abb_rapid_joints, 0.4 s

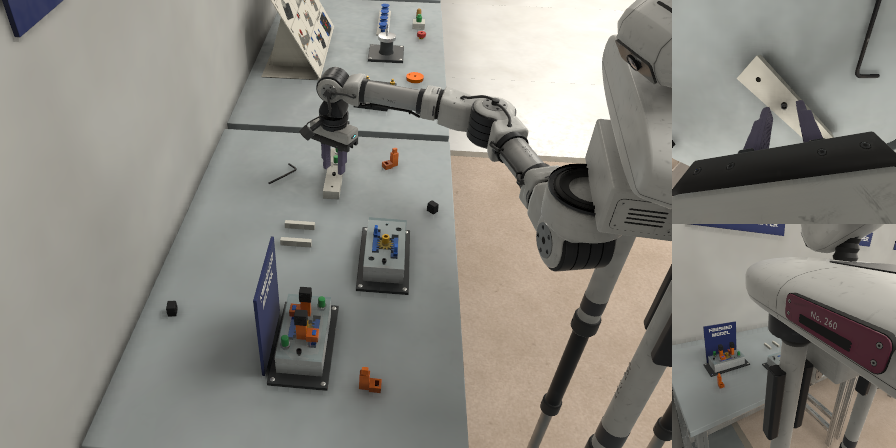R joints 72 92 -89 65 -89 92 -73, 739 -407 50, -1 0 -100, 92 -40 0, 34. Torso joints 623. Base. Camera 474 860 952, 15 -75 -64, -98 -20 0
MoveAbsJ [71.7,91.6,-89.2,65.2,-89.2,91.8,-73.0], vmax, fine, tool0;
g_MoveTo 34.0;
Set_torso [623.0];
Set_base [0.0,0.0,0.0];

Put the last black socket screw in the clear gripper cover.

MoveAbsJ [71.7,90.5,-89.9,65.3,-89.9,90.7,-73.0], vmax, fine, tool0;
g_MoveTo 23.7;
Set_base [0.0,-0.2,0.0];
